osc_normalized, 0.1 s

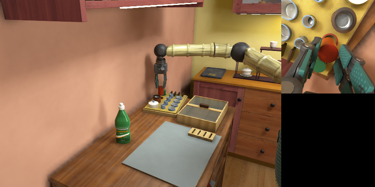R 913 -322 880, -2 0 -100, 94 34 -2, 35. Camera 224 939 1408, 52 -77 -38, -83 -55 -2

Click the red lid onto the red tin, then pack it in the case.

[0.002, 0.001, -0.045, 0.000, 0.000, 0.000, 0.54]
